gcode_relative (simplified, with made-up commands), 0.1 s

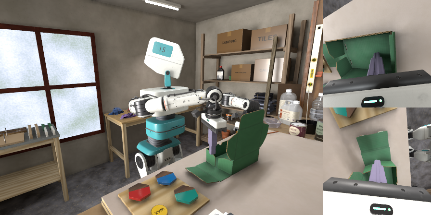R 555 -175 141, -4 9 -100, -89 45 8, 0. L 577 26 58, -5 -32 -94, 11 94 -33, 0. Base. Camera 956 -791 502, -75 62 -22, 64 77 -3

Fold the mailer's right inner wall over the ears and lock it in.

T1 G91 G1 X-1.0 Y-9.2 Z0.0 A0.6 B0.7 C-4.0 S0.2
T2 G91 G1 X-0.1 Y0.2 Z-3.6
